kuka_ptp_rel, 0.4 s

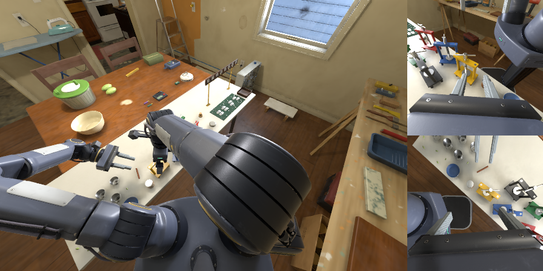R joints -84 47 -43 96 -146 -56 112, 306 174 256, -3 26 -97, 99 10 0, 110. L joints 72 39 33 95 6 80 -136, 331 348 158, -6 -85 -52, -100 7 0, 38. Torso joints 524. Camera 45 1 768, 59 -1 -81, -2 -100 0

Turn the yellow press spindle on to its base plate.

END
